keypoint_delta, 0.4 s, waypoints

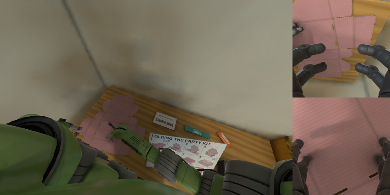R -251 813 252, -41 87 28, 58 0 82, 126, tips 18 -74 147, 18 74 147, -18 74 146, -18 -71 148. L -469 638 213, 8 97 25, -95 0 31, 50, tips 18 33 132, 18 -33 132, -18 -33 132, -18 33 132. Base. Camera 837, 0 80 59, 100 0 0

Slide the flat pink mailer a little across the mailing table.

R525521466472478532484476523t500500500i500500500m500488504r500499500 L500500500495500502504500499t500500500i500499500m500499500r500501500 B500500500
